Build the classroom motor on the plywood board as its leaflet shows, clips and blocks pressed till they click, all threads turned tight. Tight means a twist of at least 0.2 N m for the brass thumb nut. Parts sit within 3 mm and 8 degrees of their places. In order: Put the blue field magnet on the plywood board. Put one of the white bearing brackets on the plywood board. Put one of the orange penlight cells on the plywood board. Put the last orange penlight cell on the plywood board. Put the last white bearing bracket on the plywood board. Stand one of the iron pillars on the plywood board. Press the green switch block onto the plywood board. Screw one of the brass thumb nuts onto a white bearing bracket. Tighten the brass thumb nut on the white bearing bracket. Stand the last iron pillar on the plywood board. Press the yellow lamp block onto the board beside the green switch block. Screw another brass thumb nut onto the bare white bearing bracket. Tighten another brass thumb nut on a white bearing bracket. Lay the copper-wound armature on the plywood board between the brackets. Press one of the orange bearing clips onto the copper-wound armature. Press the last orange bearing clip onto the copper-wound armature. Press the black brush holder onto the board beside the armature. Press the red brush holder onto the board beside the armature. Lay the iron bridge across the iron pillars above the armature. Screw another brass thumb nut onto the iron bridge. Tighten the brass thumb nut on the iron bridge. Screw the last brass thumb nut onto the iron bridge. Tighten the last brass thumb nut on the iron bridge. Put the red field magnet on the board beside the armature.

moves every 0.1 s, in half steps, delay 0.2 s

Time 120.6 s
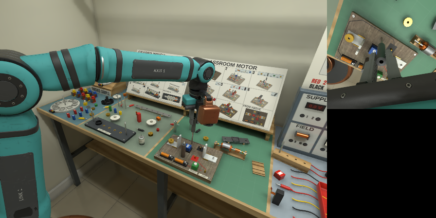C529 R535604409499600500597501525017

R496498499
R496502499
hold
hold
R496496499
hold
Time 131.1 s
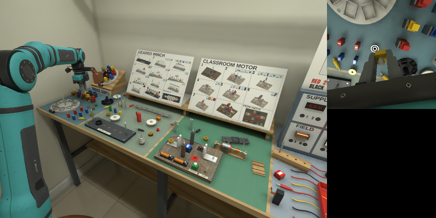C529 R374613509500600500505500600020

R608484408498508500500
R610494406500510500500
R613498405500510498500
R613498405500508498500
R610498406499508498500
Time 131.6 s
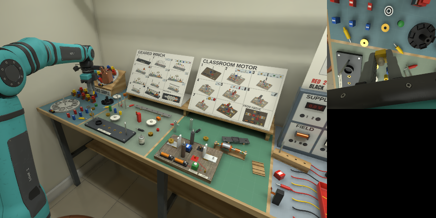C529 R397606490499600500512500599020

R610498406499508498500
R610498406499510498500
R610498406500510500500
R610498406500510500500
R610498406500508500500
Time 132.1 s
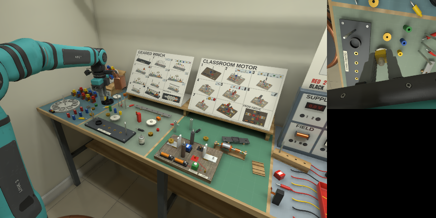C529 R418606473500600500518500598020

R610498406499508498500
R610498406499508498500
R610498406499510498500
R610498406499510498500
R612498407499510498500
